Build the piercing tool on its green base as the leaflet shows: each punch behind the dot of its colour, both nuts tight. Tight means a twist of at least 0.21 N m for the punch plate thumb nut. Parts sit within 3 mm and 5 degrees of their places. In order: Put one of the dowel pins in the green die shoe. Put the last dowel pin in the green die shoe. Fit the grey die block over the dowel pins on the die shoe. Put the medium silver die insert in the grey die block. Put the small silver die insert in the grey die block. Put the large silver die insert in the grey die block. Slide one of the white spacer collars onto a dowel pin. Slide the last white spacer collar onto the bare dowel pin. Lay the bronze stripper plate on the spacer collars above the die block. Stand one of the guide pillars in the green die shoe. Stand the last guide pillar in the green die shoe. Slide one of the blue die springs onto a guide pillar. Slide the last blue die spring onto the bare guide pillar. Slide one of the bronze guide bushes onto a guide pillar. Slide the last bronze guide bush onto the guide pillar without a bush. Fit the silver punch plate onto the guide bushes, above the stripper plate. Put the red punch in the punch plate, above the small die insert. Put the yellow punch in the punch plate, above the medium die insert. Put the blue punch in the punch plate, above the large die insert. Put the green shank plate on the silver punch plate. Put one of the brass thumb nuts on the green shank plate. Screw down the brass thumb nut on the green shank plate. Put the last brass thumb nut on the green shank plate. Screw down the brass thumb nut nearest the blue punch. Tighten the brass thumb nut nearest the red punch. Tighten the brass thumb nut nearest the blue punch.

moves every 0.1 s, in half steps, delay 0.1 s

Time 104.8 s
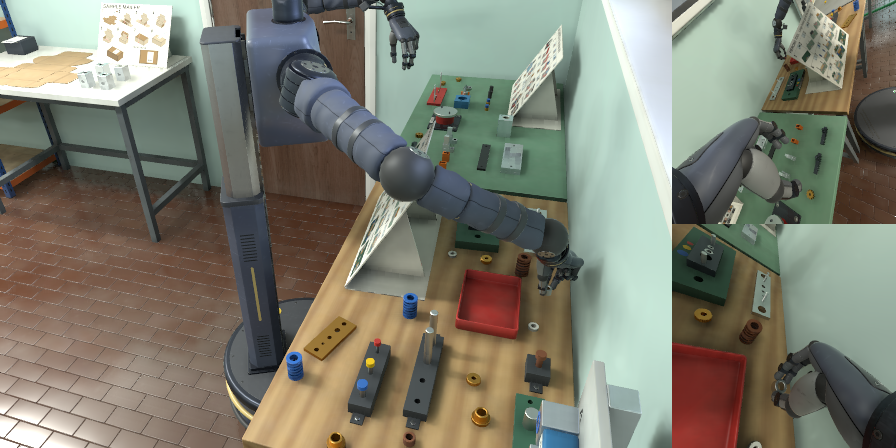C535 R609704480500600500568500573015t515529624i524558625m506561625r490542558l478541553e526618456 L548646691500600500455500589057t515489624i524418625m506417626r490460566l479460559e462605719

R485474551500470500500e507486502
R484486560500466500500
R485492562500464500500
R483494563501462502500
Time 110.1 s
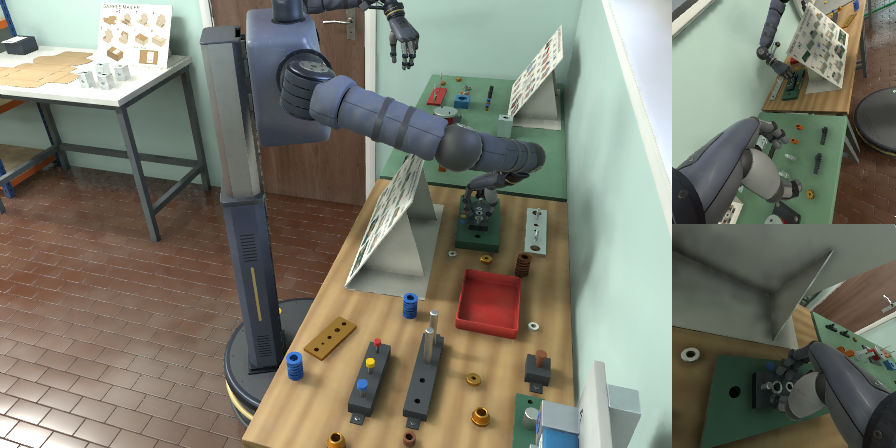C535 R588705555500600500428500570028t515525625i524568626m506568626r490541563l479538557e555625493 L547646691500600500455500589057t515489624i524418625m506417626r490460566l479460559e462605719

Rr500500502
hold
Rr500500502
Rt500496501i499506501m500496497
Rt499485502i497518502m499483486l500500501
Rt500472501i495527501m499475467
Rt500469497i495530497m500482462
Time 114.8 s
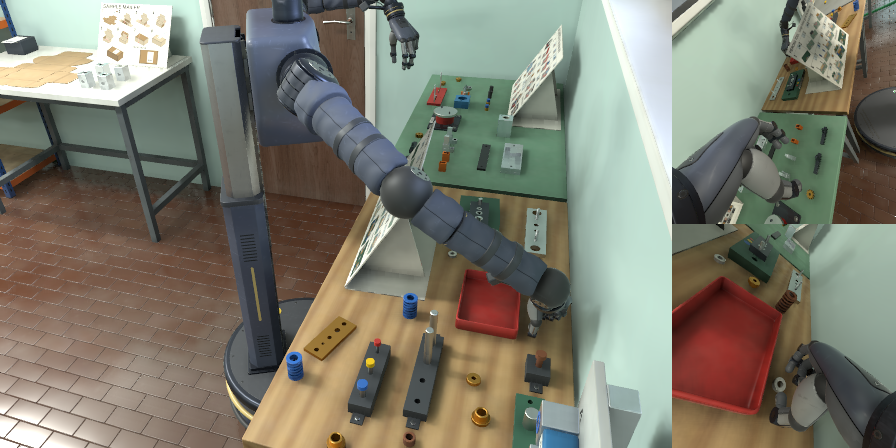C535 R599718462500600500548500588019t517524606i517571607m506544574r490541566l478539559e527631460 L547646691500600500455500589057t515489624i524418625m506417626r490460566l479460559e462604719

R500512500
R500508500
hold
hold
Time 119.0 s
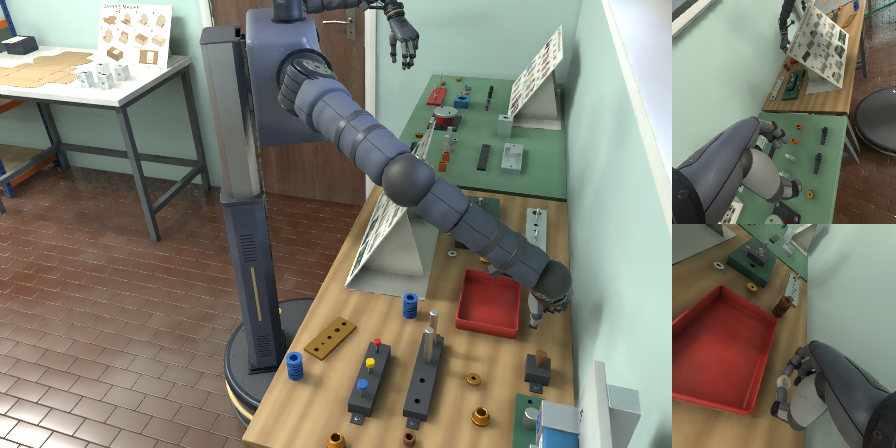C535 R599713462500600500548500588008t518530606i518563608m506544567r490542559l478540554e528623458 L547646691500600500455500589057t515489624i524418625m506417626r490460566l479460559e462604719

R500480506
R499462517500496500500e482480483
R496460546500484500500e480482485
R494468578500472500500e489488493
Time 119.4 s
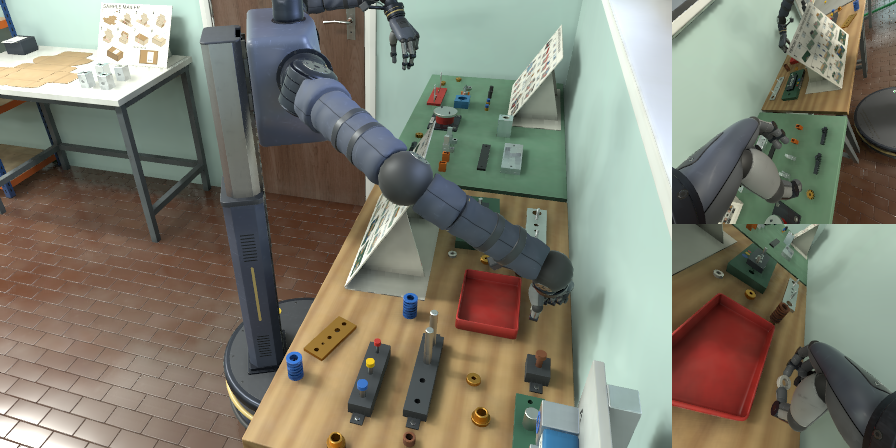C535 R599708464500600500546500589008t518530606i518563608m506543567r490542559l478540554e526620456 L547646691500600500455500589057t515489624i524418625m506417626r490460566l479460559e462604719

R496478596500468500500e507492502
R495486601500466500500e518492509
R494488603500464500500
R495488605501464502500
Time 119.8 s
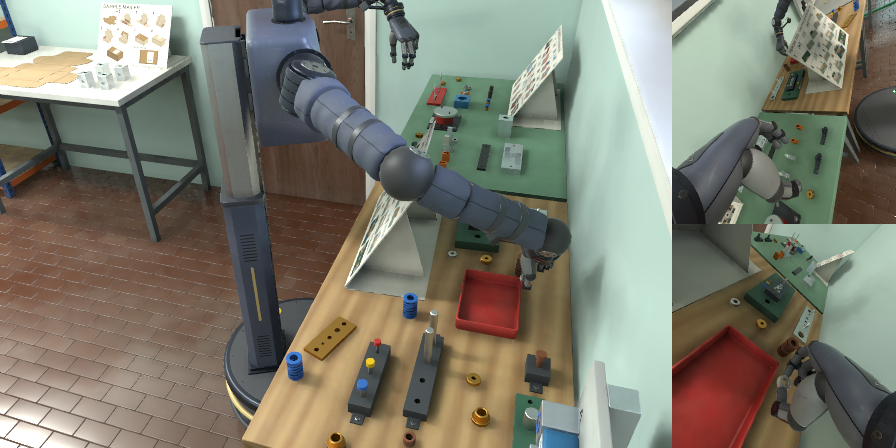C535 R598703485501600500522500598008t518530606i518563608m506543567r490542559l478540554e526618456 L547646691500600500455500589057t515489624i524418625m506417626r490460566l479460559e462604719

R494488603501466502500
R492490604500466500500
R495488605500466500500e543498534
R495488605500464500500e547496541
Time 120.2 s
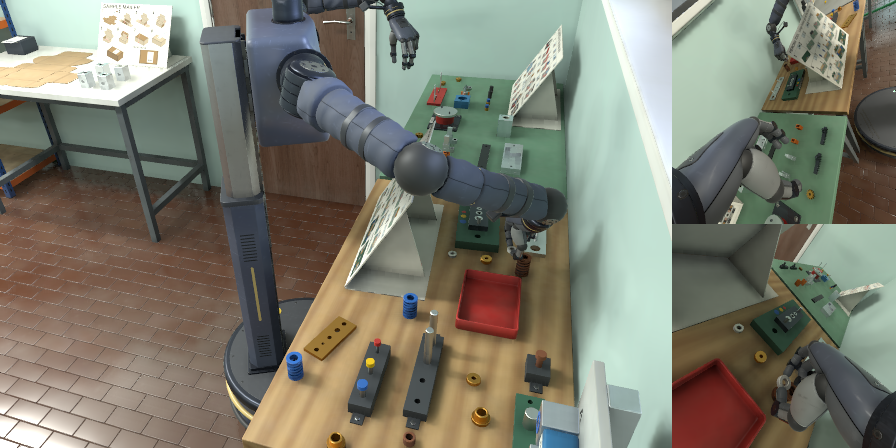C535 R596701508500600500496500600008t518530606i518563608m506544567r490542559l478540554e533619461 L547646691500600500455500589057t515489624i524418625m506417626r490460566l479460559e462604719

R494488603500464500500e547502546
R494490603501466502500e547506552
R494490603501466502500e546504556
R494488603502466499500e548502562
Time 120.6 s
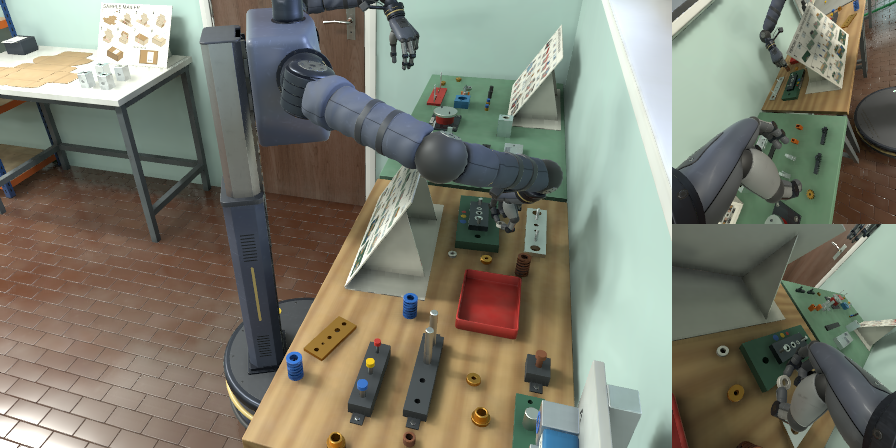C535 R595698531500600500469500595008t518530606i518563608m506544567r490542559l478540554e543619471 L547646691500600500455500589057t515489624i524418625m506417626r490460566l479460559e462604719

R494488603502466499500e545500567
R494488603500464500500
R494490603500464500500
R493492601500466500500
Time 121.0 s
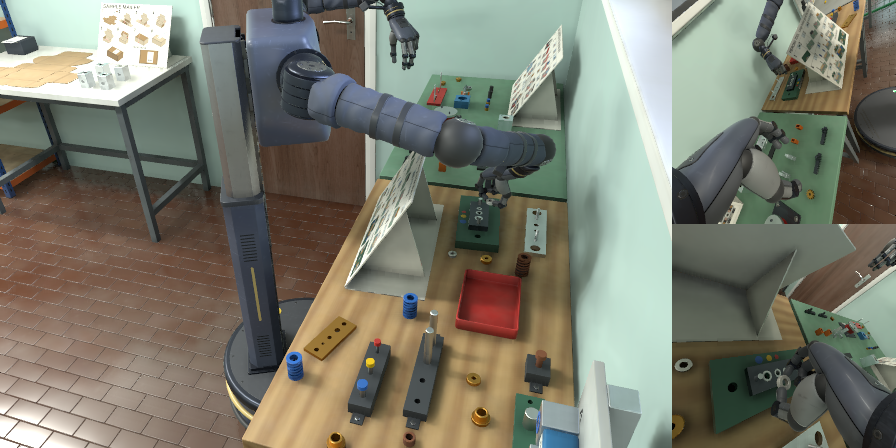C535 R594696554500600500444500583008t518530606i518563608m506544567r490542559l478540554e554619487 L547646691500600500455500589057t515489624i524418625m506417626r490460566l479460559e462604719

R493512589500472500500e532514591
R495534569500478500500
R498542539500486500500
R498536513
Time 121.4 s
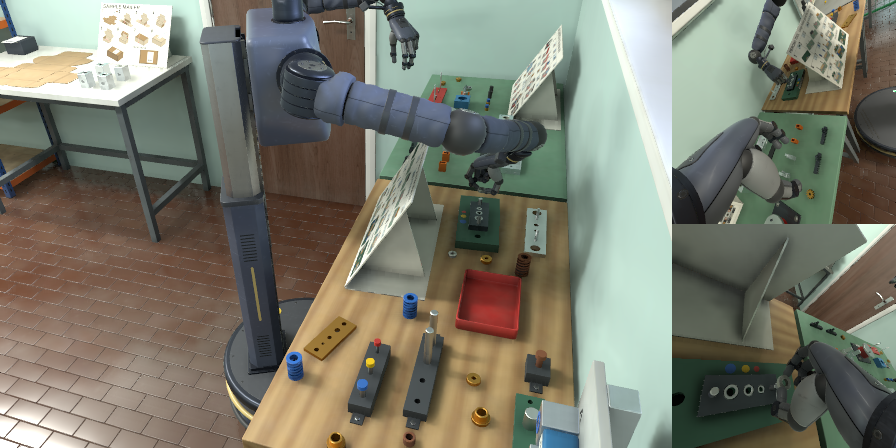C535 R593699571500600500430500571008t518530606i518563608m506543567r490542559l478540554e560623506 L547646691500600500455500589057t515489624i524418625m506417626r490460566l479460559e462604719

R500520500
R499508498
hold
hold
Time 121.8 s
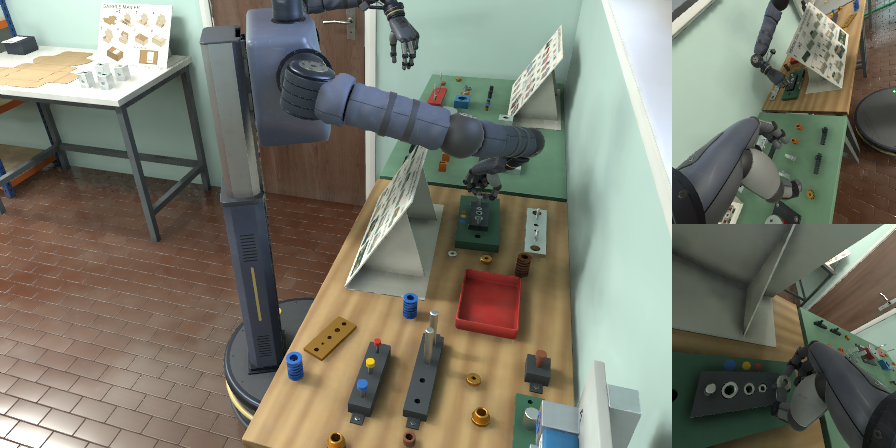C535 R593704572500600500428500570008t518530606i518563608m506544567r490542559l478540554e560626509 L547646691500600500455500589057t515489624i524418625m506417626r490460566l479460559e462604719

hold
hold
hold
R499500498
R501502497500498500500
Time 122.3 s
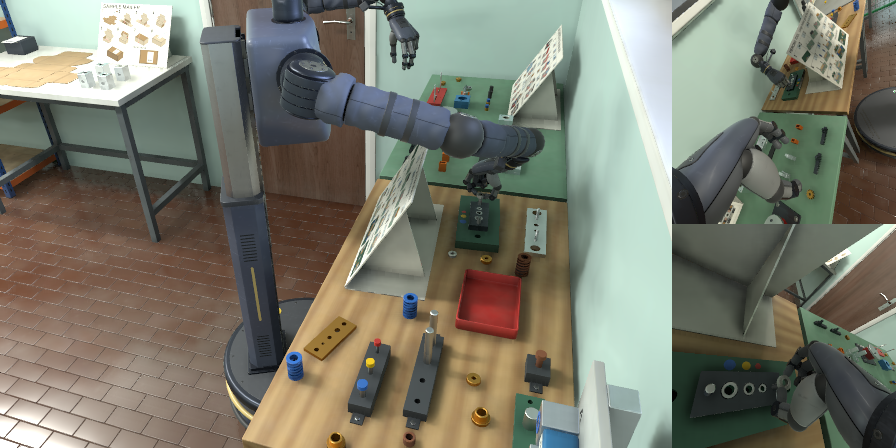C535 R593704572500600500428500570008t518530606i518563608m506544567r490542559l478540554e560626509 L547646691500600500455500589057t515489624i524418625m506417626r490460566l479460559e462604719

R501504497
R500506500
R500506500
R500508500
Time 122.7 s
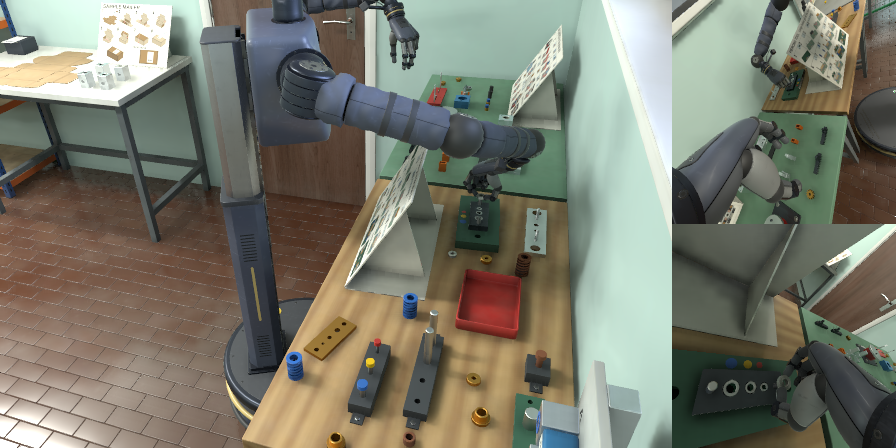C535 R593705572500600500428500569008t518530606i518563608m506544567r490542559l478540554e560627510 L547646691500600500455500589057t515489624i524418625m506417626r490460566l479460559e462604719

R499508498
R499506498
R500504500
hold
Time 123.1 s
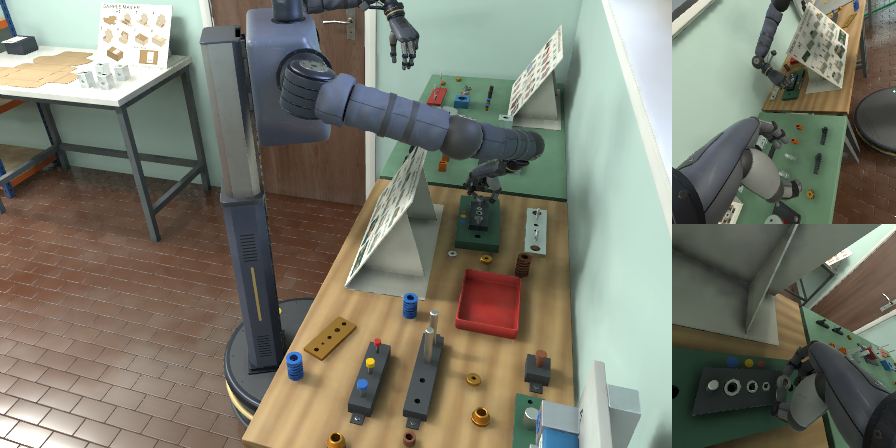C535 R593707572500600500428500569008t518530606i518563608m506544567r490542559l478540554e560628510 L547646691500600500455500589057t515489624i524418625m506417626r490460566l479460559e462604719

hold
hold
R499504498
R499510498
R500512500
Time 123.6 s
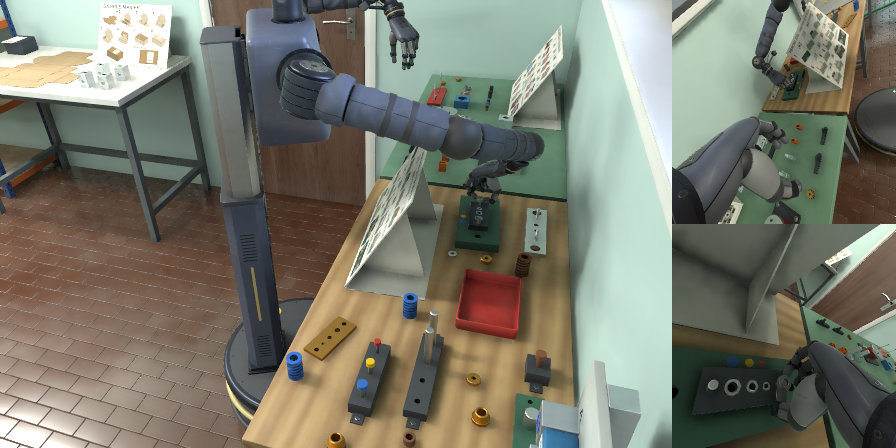C535 R593707572500600500428500569008t518530606i518563608m506544567r490542559l478540554e560628511 L547646691500600500455500589057t515489624i524418625m506417626r490460566l479460559e462604719

R500512500t499500500m500500501r500500501
Ri500499500r500500501
Rt500499500i500501500m500500499r500500499
R500500500t501498500i500503500m500500499r500500499
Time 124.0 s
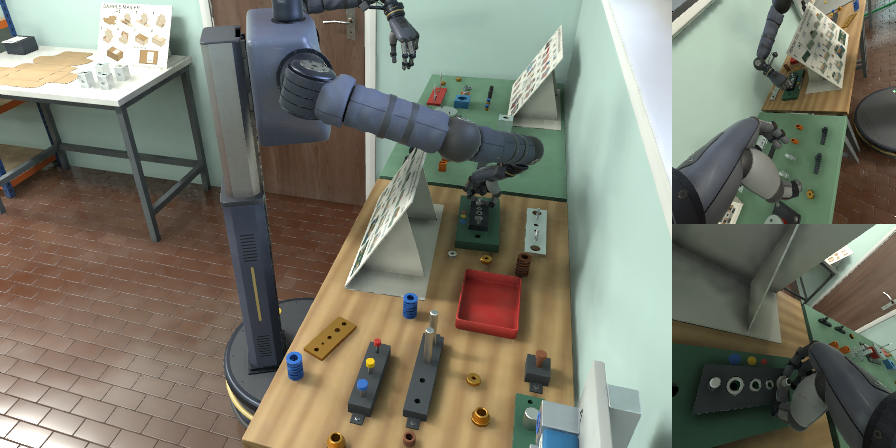C535 R593709572500600500428500569008t518530607i518562608m506543567r490542560l478540554e559630511 L547646691500600500455500589057t515489624i524418625m506417626r490460566l479460559e462604719

Rt500496501i499504500
Rt500495501i500505500
Rt499497500i499504500m500500504r500500502l500500502
Rm500500505r500500503l500499504
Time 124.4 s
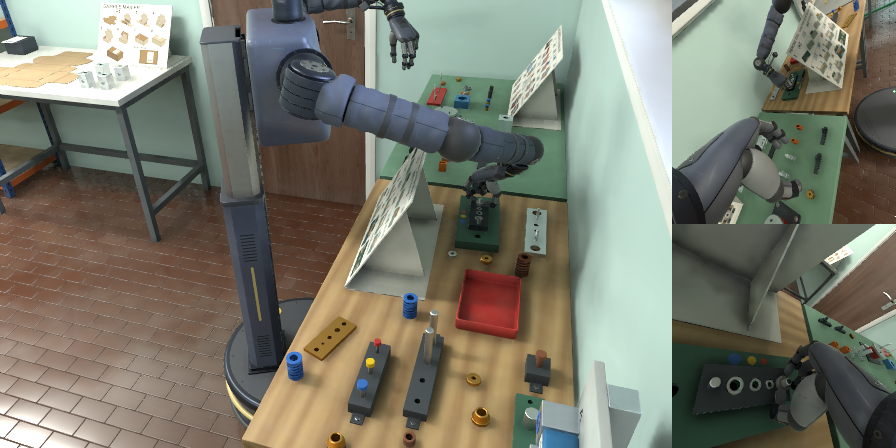C535 R593710572500600500428500569014t518526607i517567608m506543567r490542559l478540554e559630512 L547646691500600500455500589057t515489624i524418625m506417626r490460566l479460559e462604719

Rm500500506r500501503
Rr500500502l501499503
Ri500500499r500500502l501500502
Rm500500501
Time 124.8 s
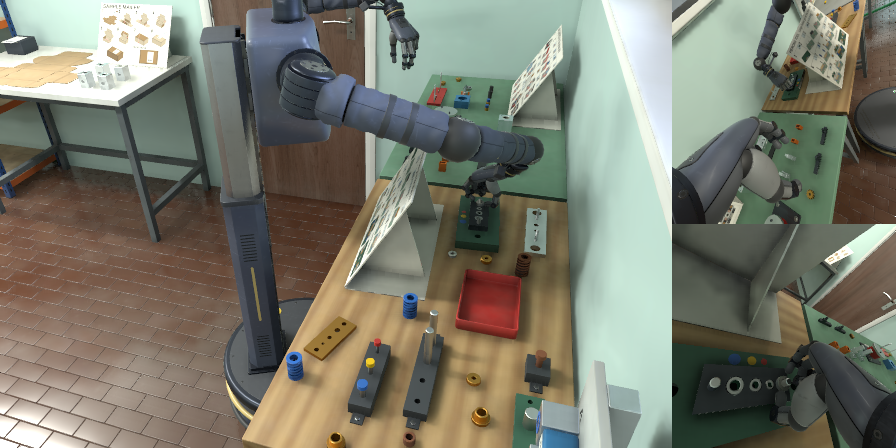C535 R593710572500600500428500569016t517525607i517569608m506543573r490542563l478539558e559630512 L547646691500600500455500589057t515489624i524418625m506417626r490460566l479460559e462604719

hold
R500496500r500499501
R500480500
R496462495t500499499i500501500r500499501e503474478
R482462470500496500500r500499501e496466449
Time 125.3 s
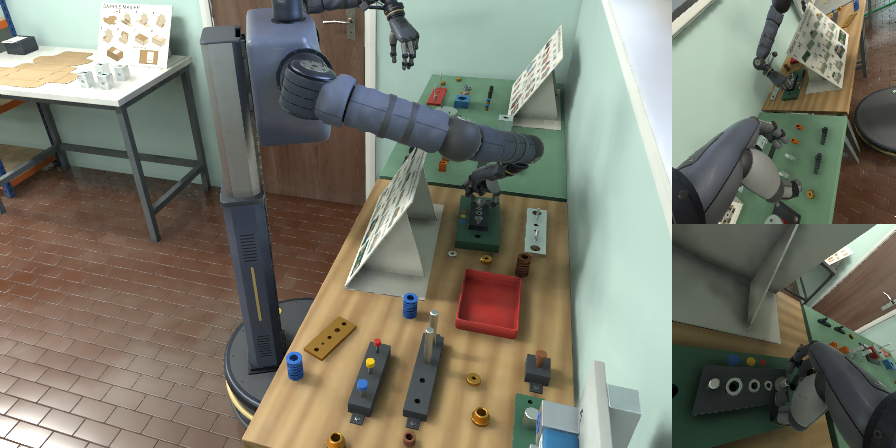C535 R593709572500600500428500569016t517525607i517569607m506543574r490541565l479539559e560629511 L547646691500600500455500589057t515489624i524418625m506417626r490460566l479460559e462604719

R466472442500490500500t500499500i500501500e486470427
R456484424500482500500e481478424
R455496420500472500500e482486439
R460502429501468502500e482490453
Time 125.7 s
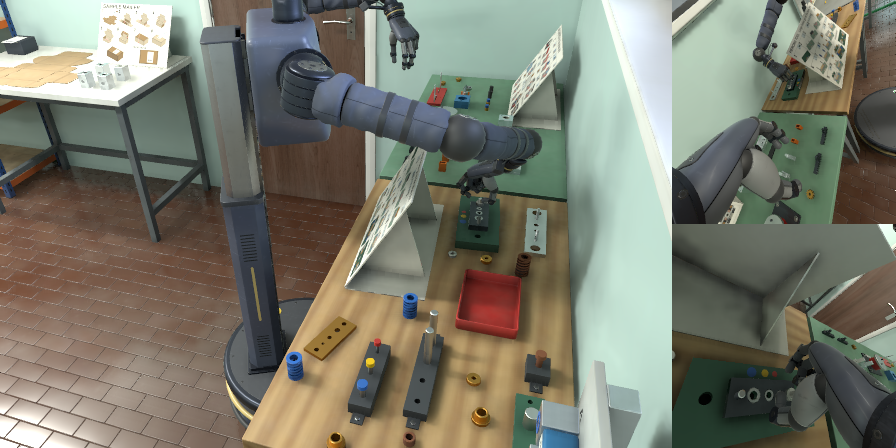C535 R586701561501600500423501564018t517524606i517570607m506543574r490540566l479539559e558623497 L547646691500600500455500589057t515489624i524418625m506417626r490460566l479460559e462604719

R466502442501466502500
R470502449498466501500
R472502454498466501500
R474504458499464503500
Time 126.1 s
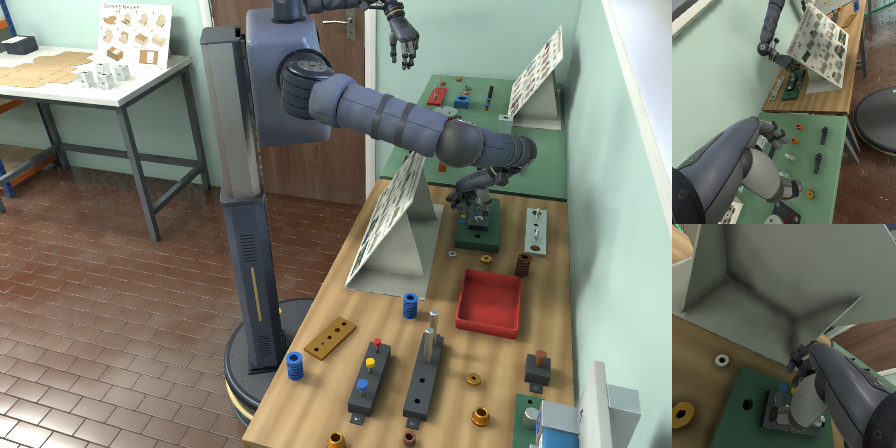C535 R579702547501600500409501542018t517524606i517570607m506543574r490540566l479539559e554621489 L548646691500600500455500589057t515489624i524418625m506417626r490460566l479460559e462604719

R477504461501464502500
R480504465500466500500
R481504466498466501500e497488492
R481502468498466501500
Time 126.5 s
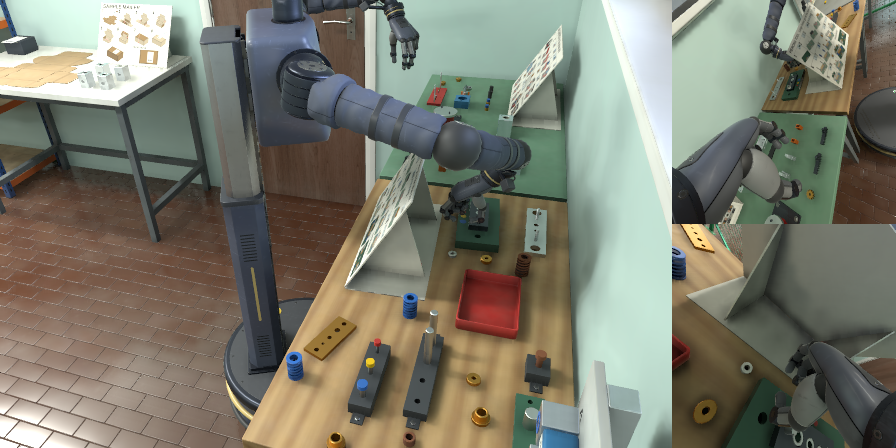C535 R574702540500600501402500520018t517524606i517570607m506543574r490540566l479539559e553620486 L547646691500600500455500589057t515489624i524418625m506417626r490460566l479460559e462604719

R482502472500466500500
R484504471500466500500
R484508471498466501500
R486526475498470501500
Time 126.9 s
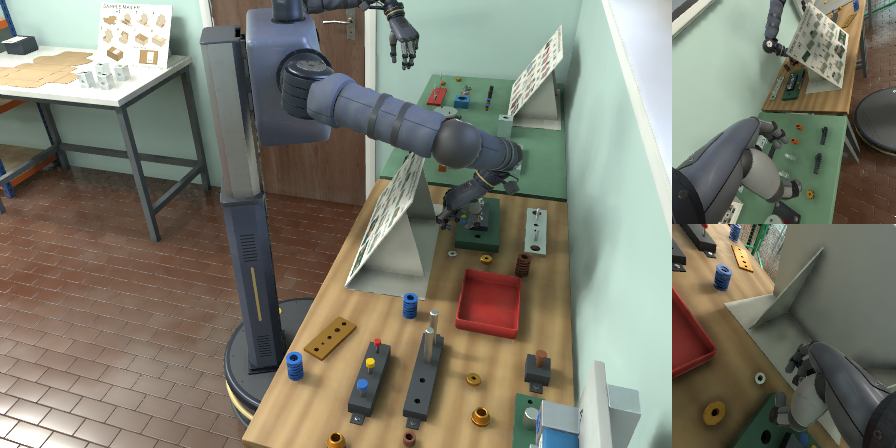C535 R569703532500600500400500490018t517524606i517570607m506543574r490540566l479539559e552619484 L547646691500600500455500589057t515489624i524418625m506417626r490460566l479460559e462604719

R487542481500478500500
R493544492500488500500e504516513
R499536498
R500520500
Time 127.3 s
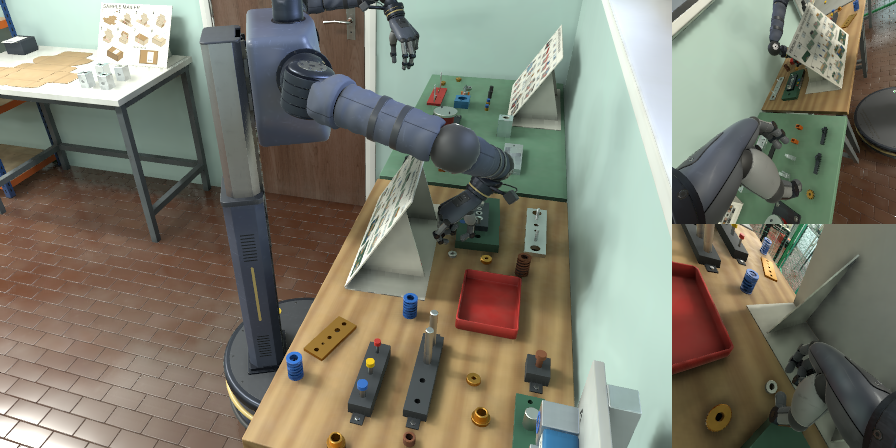C535 R567711528500600500404500473018t517524606i517570607m506543574r490540566l479539559e552621485 L547646691500600500455500589057t515489624i524418625m506417626r490460566l479460559e462604719

R500508500
hold
hold
hold
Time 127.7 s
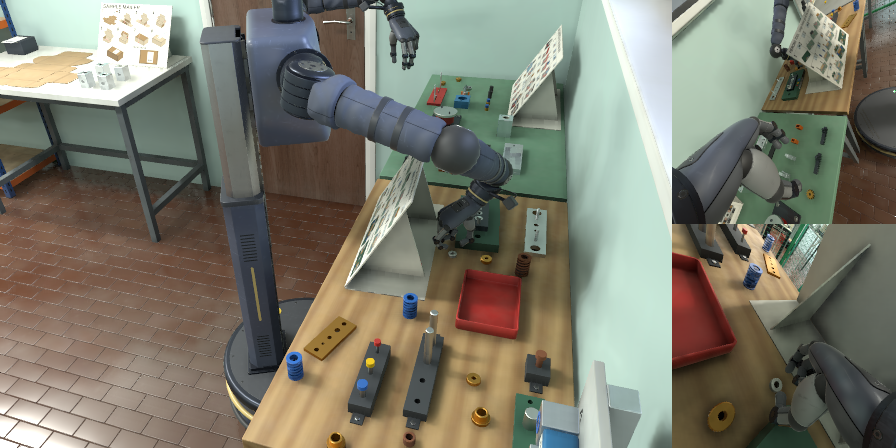C535 R567714528500600500404500473018t517524606i517570607m506543574r490540566l479539559e553623486 L547646691500600500455500589057t515489624i524418625m506417626r490460566l479460559e462604719

R499514498
R497526499
R496528499
R498522501
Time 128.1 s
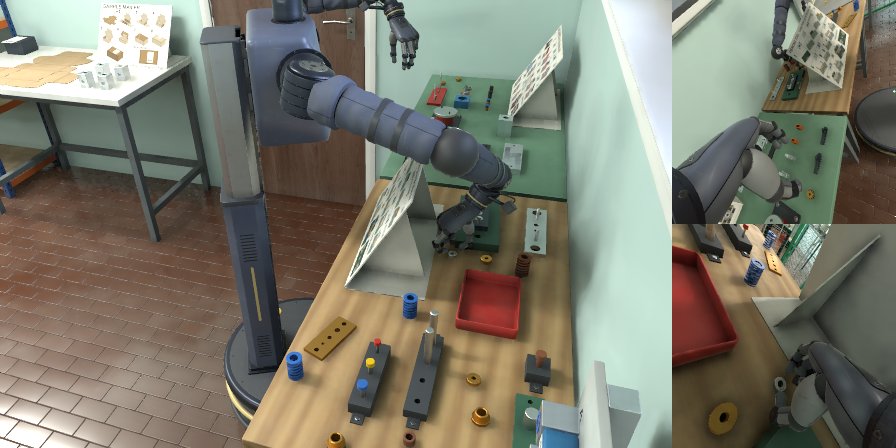C535 R567717528500600500404500473018t517524606i517570607m506543574r490540566l479539559e552625487 L547646691500600500455500589057t515489624i524418625m506417626r490460566l479460559e462604719

R500516500
R500514500
hold
hold
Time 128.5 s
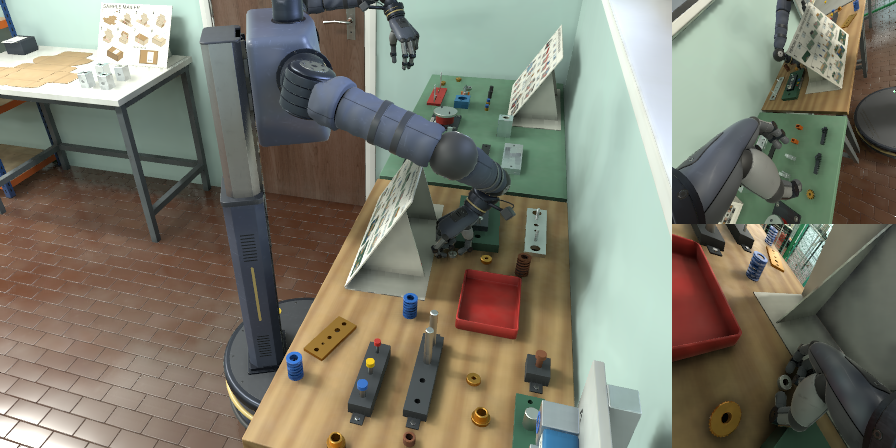C535 R567721528500600500404500473018t517524606i517570607m506543574r490540566l479539559e552627488 L547646691500600500455500589057t515489624i524418625m506417626r490460566l479460559e462604719

Rt500504500i500497501
Rt500505500i500496501
Ri500496501
Ri500496501
Ri500496501
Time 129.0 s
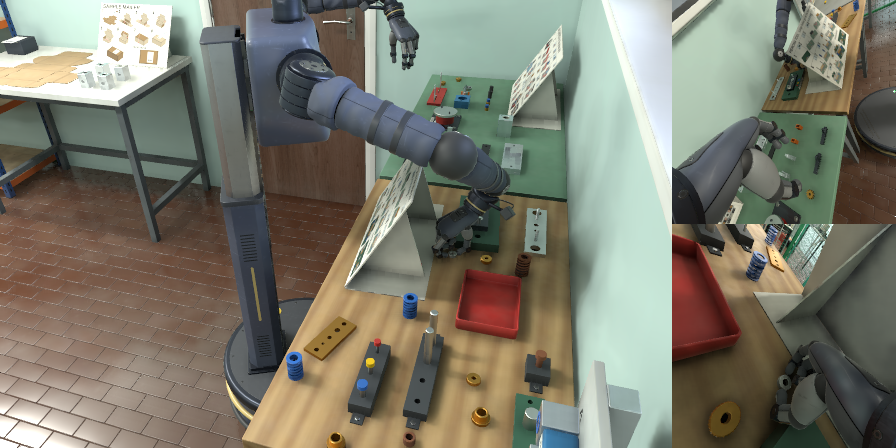C535 R566721528500600500404500473012t517528606i517567607m506543574r490540566l479539559e552627488 L547646691500600500455500589057t515489624i524418625m506417626r490460566l479460559e462604719

Rt500501500i500495500
Rt500502500i500495500
Rt501500500i500500501
Rt500501499i500499499m500500499r500500499
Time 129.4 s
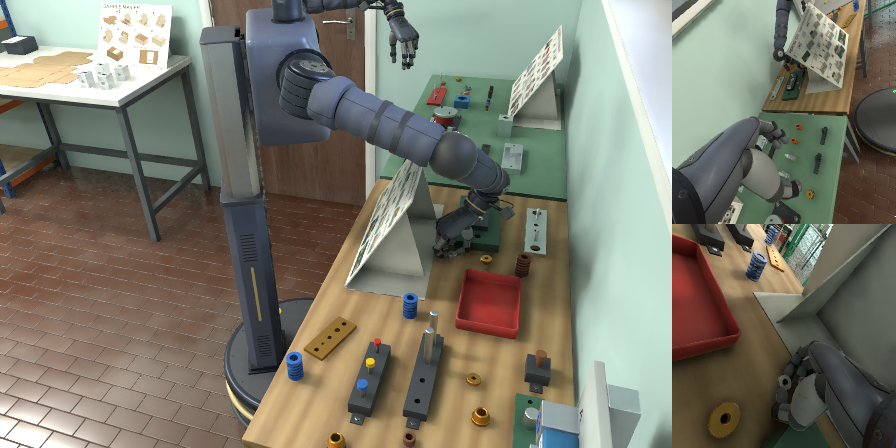C535 R566721528500600500404500473009t517529606i518563607m506543574r490540566l479539559e552627488 L547646691500600500455500589057t515489624i524418625m506417626r490460566l479460559e462604719

Rt500503499i500498499m500500497r500500497l500500497
hold
Rt500503499i500496499m500500497r500500497l501500497
Rm500500497r500500497l501501498
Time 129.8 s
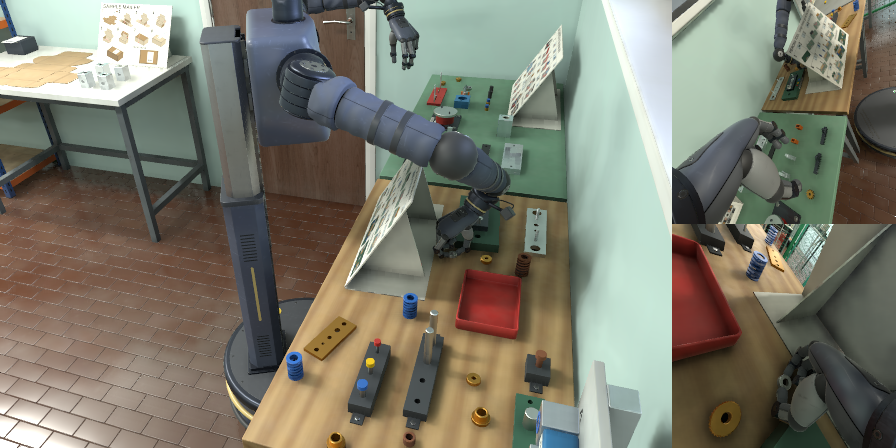C535 R567721528500600500404500473008t517530606i518563607m506543571r490540563l478539557e552627488 L547646691500600500455500589057t515489624i524418625m506417626r490460566l479460559e462604719

Ri501496499m500500497l501501498
Rm500500497r500500497l500500498
Rm500500497r500501497l500500498
R499496498
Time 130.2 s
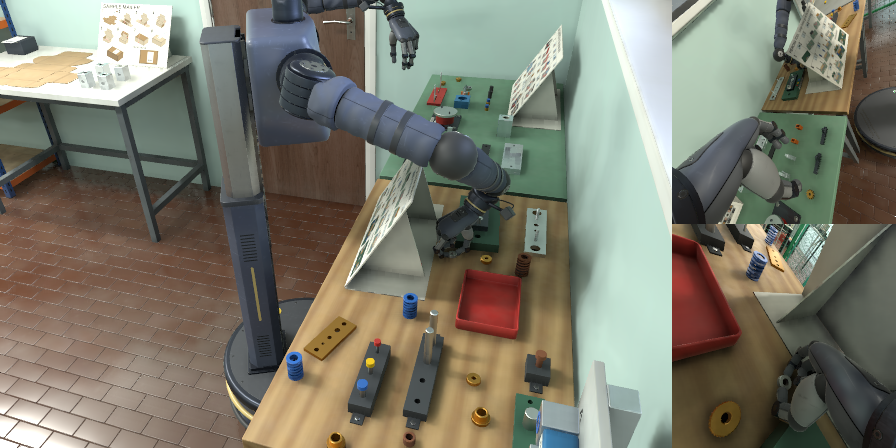C535 R567721528500600500404500473008t517530606i518563607m506543568r490540560l479540554e552627488 L547646691500600500455500589057t515489624i524418625m506417626r490460566l479460559e462604719

R499490498
R502486499m500501498r500501499l500501499
R500484500
R500482500
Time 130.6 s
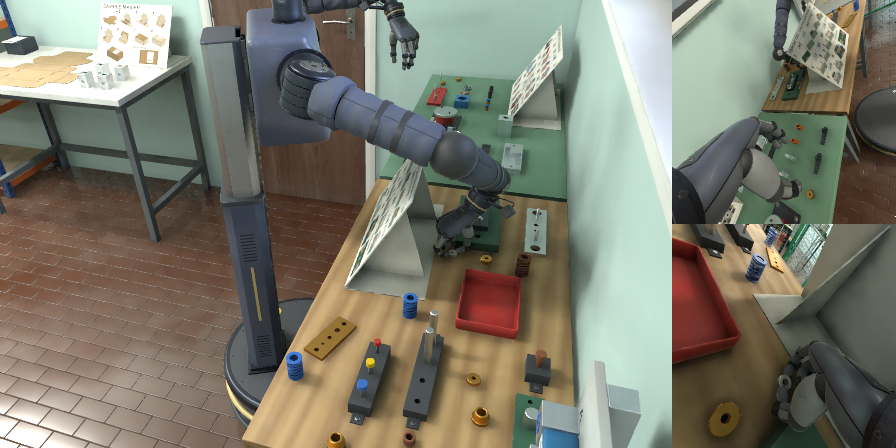C535 R567719528500600500404500473008t517531606i518563607m506544565r490541558l479540553e552626487 L548646691500600500455500589057t515489624i524418625m506417626r490460566l479460559e462604719

R500480500
R500476500
R500476500e503484497
R500484500
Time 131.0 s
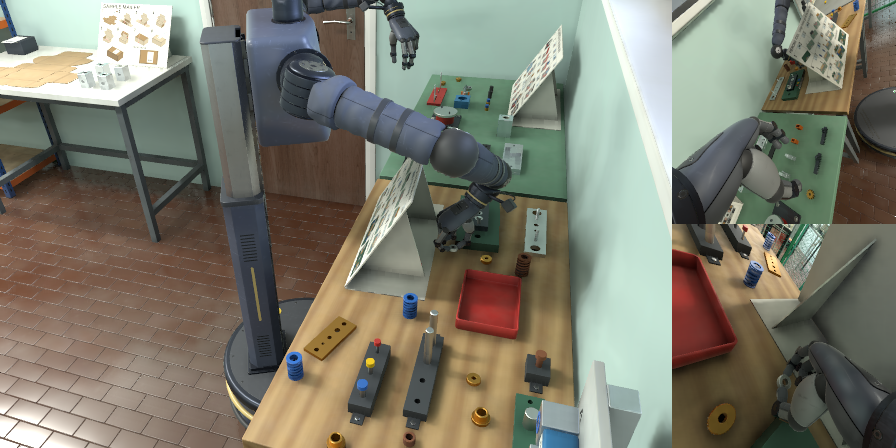C535 R567715528500600500404500473008t517531606i518563607m506544564r490542558l478541552e552624486 L547646691500600500455500589057t515489624i524418625m506417626r490460566l479460559e462604719

hold
hold
hold
R501482502500504500500
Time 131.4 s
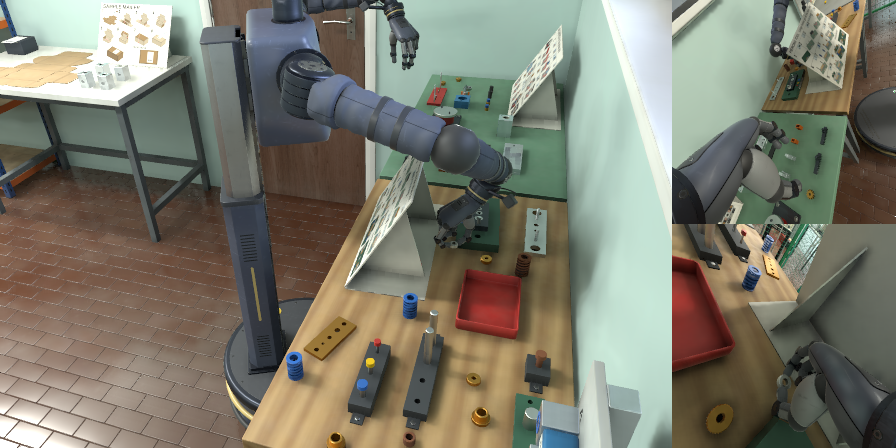C535 R567713528500600500404500473008t517531606i518563607m506544564r490542558l478541552e552622485 L547646691500600500455500589057t515489624i524418625m506417626r490460566l479460559e462604719

R503464503500510500500
R508466506500520500500
R509478510501530502500
R512486511500534500500
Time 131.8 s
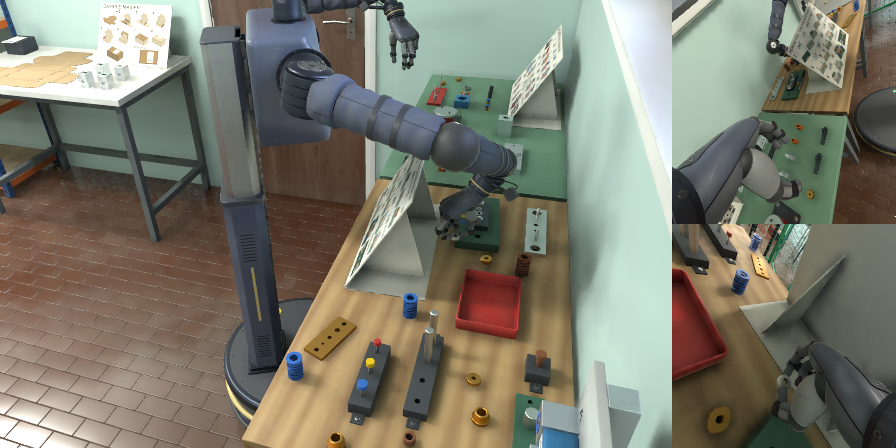C535 R568707529500600500401500484008t517531606i518563607m506544564r490542558l478541552e552620483 L547646691500600500455500589057t515489624i524418625m506417626r490460566l479460559e462604719

R513492513500536500500e499498496
R513494513500536500500e499496496
R513492513500536500500
R513492513502536499500
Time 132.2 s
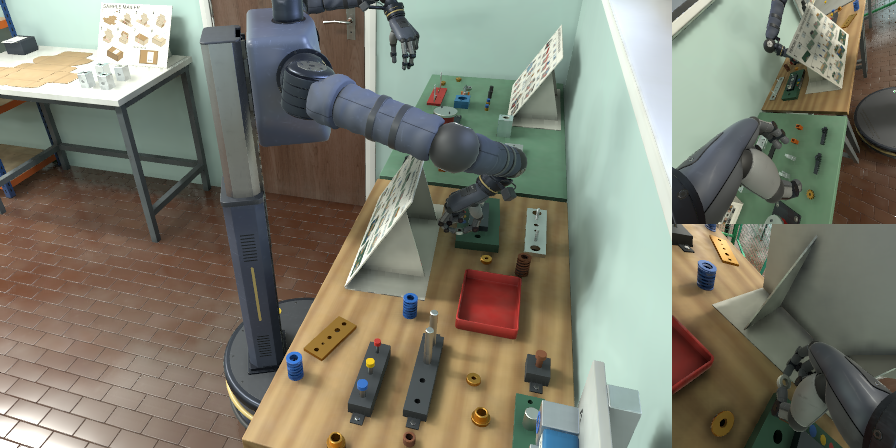C535 R571705532500600500401500512008t517531606i518563607m506544564r490542558l478541552e551620482 L548646691500600500455500589057t515489624i524418625m506417626r490460566l479460559e462604719

R513494513502536499500
R512494511500534500500
R512492511500534500500
R512494511500536500500
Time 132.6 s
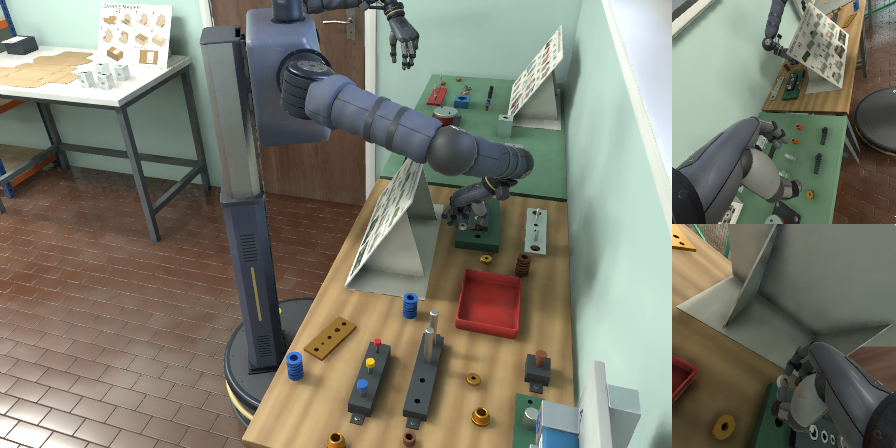C535 R573703535500600500407500538008t517531606i518563607m506544564r490542558l478541552e549620480 L547646691500600500455500589057t515489624i524418625m506417626r490460566l479460559e462604719

R511494513500536500500e491492486
R513492513500536500500
R513492513502536499500
R512494511502536499500
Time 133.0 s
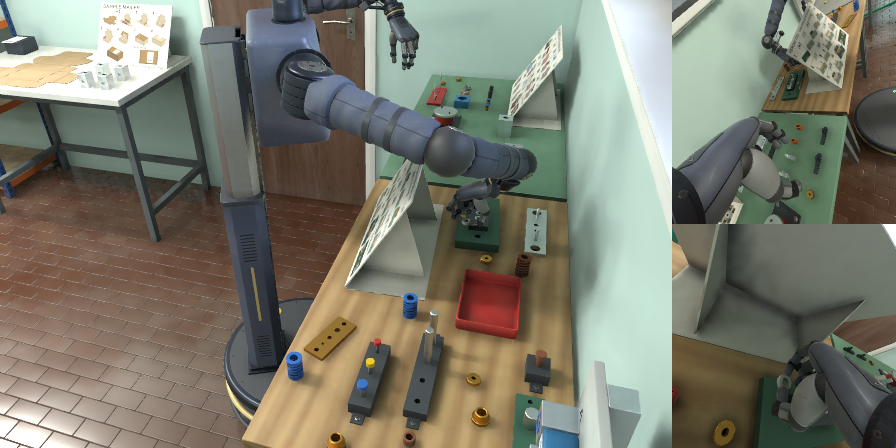C535 R576701537500600500421500562008t517531606i518563607m506544564r490542558l478541552e548619477 L547646691500600500455500589057t515489624i524418625m506417626r490460566l479460559e462604719

R512494511500536500500
R511492513500534500500
R513492513500534500500
R513492513500536500500e489490485
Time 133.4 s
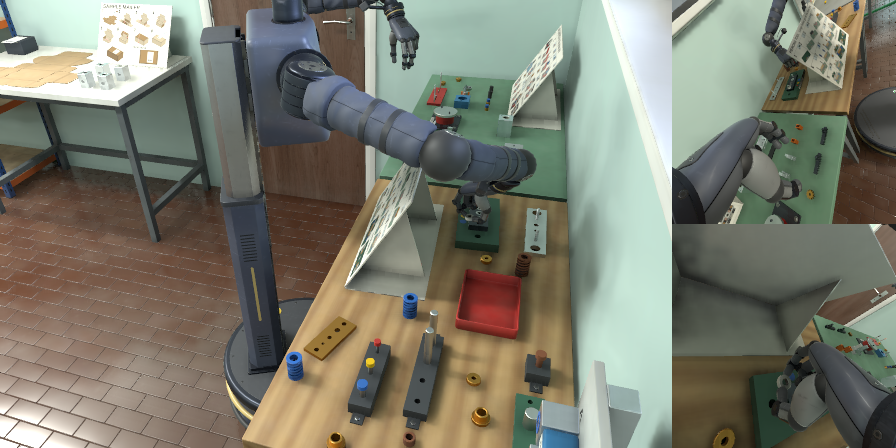C535 R579700540499600500441500581008t517531606i518563607m506544564r490542558l478541552e545619474 L547646691500600500455500589057t515489624i524418625m506417626r490460566l479460559e462604719

R513492513501536497500e491488486
R513492513501536497500
R510494511500536500500
R512494511500536500500
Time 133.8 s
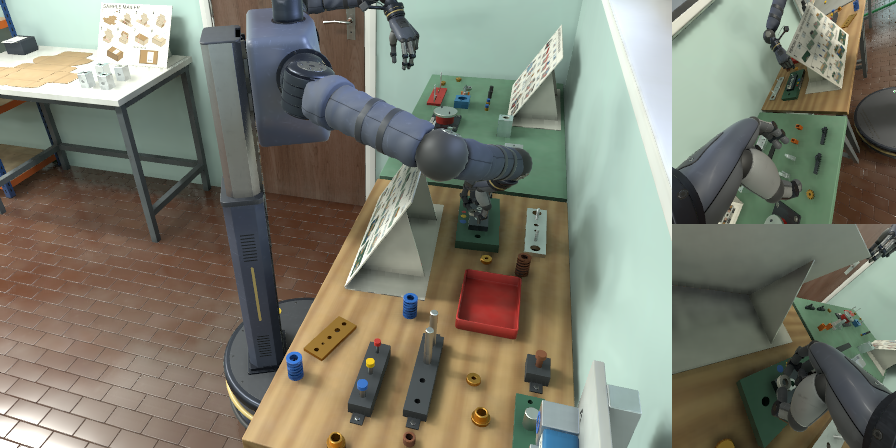C535 R582698543500600500465500594008t517531606i518563607m506544564r490542558l478541552e543618471 L547646691500600500455500589057t515489624i524418625m506417626r490460566l479460559e462604719

R513494513500536500500
R513492513502534499500
R513492513502534499500e496486493
R513494513500536500500e498478494
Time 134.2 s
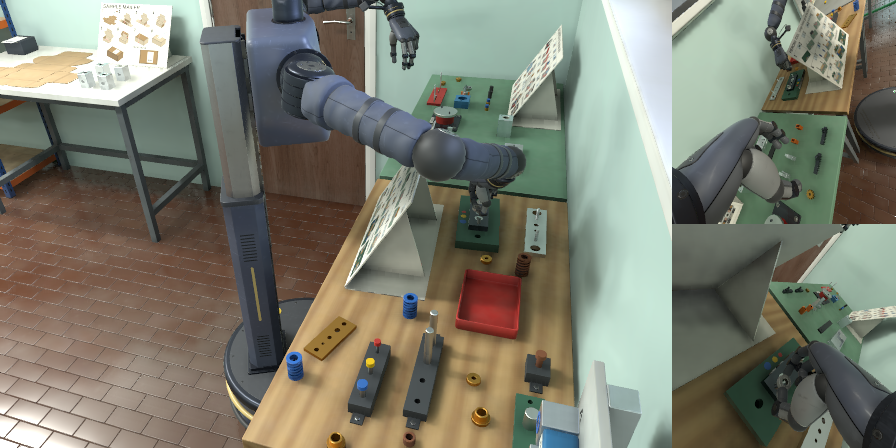C535 R584697546500600500492499600008t517531606i518563607m506544564r490542558l478541552e542616469 L548646691500600500455500589057t515489624i524418625m506417626r490460566l479460559e462604719

R512498511500536500500
R510512511500534500500
R510524511499530498500
R506534506500518500500
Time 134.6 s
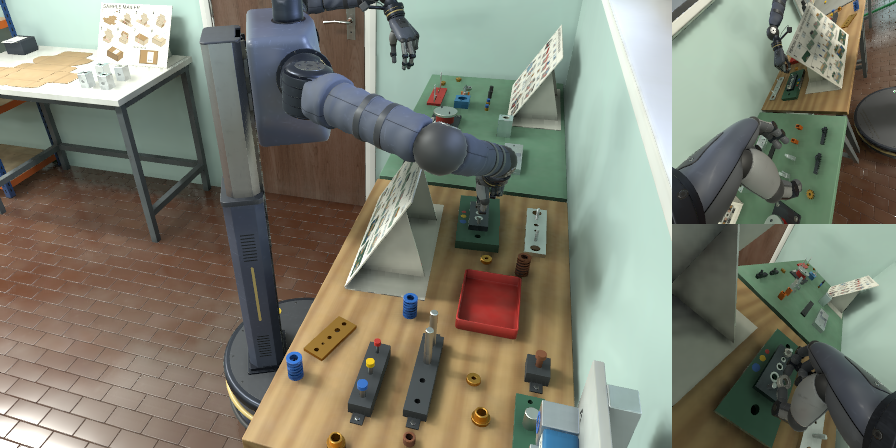C535 R587698548500600500518500598008t517531606i518563607m506544564r490542558l478541552e542613469 L547646691500600500455500589057t515489624i524418625m506417626r490460566l479460559e462604719

R503534501500508500500
R500522500
R500508500
hold
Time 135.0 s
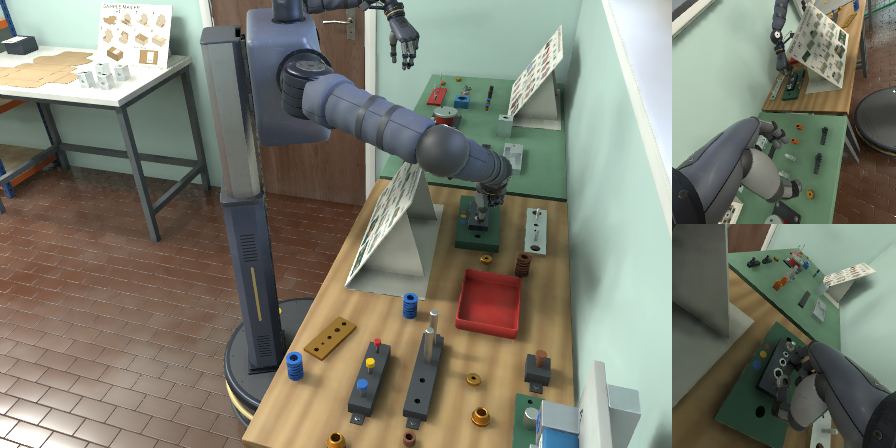C535 R588704549500600500525500597008t517531606i518563607m506544564r490542558l478541552e543615471 L548646691500600500455500589057t515489624i524418625m506417626r490460566l479460559e462604719

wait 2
R500502500
hold
R500504500
R500506500
